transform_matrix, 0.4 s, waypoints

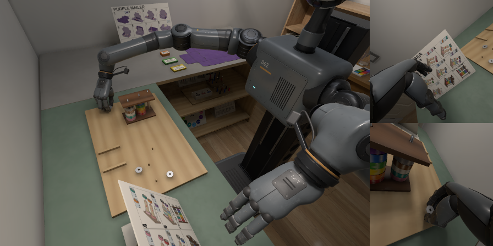R 696 -404 32, 0 0 -100, 62 78 0, 18, tips 16 28 123, 25 63 125, 6 62 124, -13 40 61. L 499 322 269, 0 0 -100, -100 0 0, 96, tips 17 13 122, 29 -106 123, 6 -107 125, -18 -107 121. Base. Camera 707 388 660, -34 -62 -71, -90 44 5
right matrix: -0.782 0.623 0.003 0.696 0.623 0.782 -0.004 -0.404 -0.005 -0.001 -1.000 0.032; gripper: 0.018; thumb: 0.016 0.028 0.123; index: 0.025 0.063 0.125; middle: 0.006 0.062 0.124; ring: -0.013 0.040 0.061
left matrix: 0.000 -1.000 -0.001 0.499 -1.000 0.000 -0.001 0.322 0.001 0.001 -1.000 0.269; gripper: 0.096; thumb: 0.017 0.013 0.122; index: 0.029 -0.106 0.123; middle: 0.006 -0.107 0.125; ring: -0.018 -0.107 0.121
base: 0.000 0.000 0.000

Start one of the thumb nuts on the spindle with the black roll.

right matrix: -0.786 0.618 -0.001 0.695 0.618 0.786 -0.007 -0.404 -0.004 -0.006 -1.000 0.050; gripper: 0.004; thumb: 0.018 0.039 0.121; index: 0.024 0.056 0.123; middle: 0.006 0.059 0.123; ring: -0.013 0.041 0.057
